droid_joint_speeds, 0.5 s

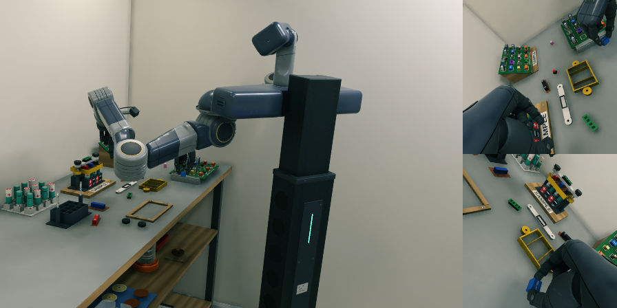R joints 6 106 -115 95 82 -32 36, 417 123 70, 0 0 -100, 45 89 0, 7, tips 15 31 125, 16 60 126, 7 46 63, -10 43 55, -22 42 51. L joints 93 78 -67 96 101 -83 -33, 407 411 168, -1 0 -100, -82 58 0, 11, tips 15 -28 124, 15 -65 125, 6 -43 74, -10 -40 66, -21 -39 59. Torso joints 521. Base. Camera -1182 1041 650, 79 -56 -26, -56 -82 9

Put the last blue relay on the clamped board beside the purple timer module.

[0.22, -0.68, 0.71, -0.64, 0.82, -0.79, -2.37, 1.00, 0.000, 0.000, 0.000, 0.000, 0.000, 0.000, 0.000, 0.000, 0.000, 0.000, 0.000, 0.000, 0.000, 0.000, 0.000, 0.00, -0.01, -0.01, 0.00, -0.01, 0.01, -0.01, 0.90, 0.000, 0.000, 0.000, 0.000, 0.000, 0.000, 0.000, 0.000, 0.000, 0.000, 0.000, 0.000, 0.000, 0.000, 0.000, 0.005, 0.000, 0.000, 0.000]
